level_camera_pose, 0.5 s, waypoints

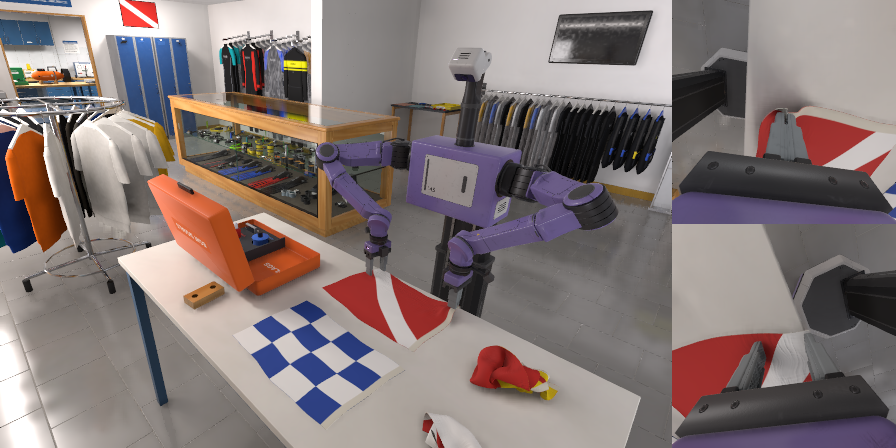R 173 762 1265, 0 100 0, 85 0 53, 55. L 393 723 999, 0 100 0, -71 0 -70, 3. Base. Camera 776, 1 41 91, 100 -2 0
R543690566500600500585500553055 L598681500500600500429500430003 B500500500

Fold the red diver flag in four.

R543691566500600500585500552045 L598681500500600500429500430004
